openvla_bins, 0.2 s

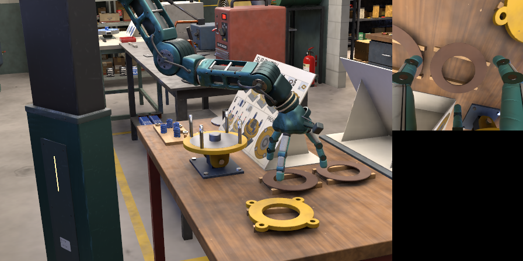R 247 88 1296, 3 96 29, -100 4 -2, 148, tips 0 -84 153, 73 42 153, -73 42 153. Base. Camera 529, -4 -96 -29

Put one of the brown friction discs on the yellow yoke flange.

126 142 132 128 128 128 255 128 128 128 128 128 128 128 128 128 128 128 128
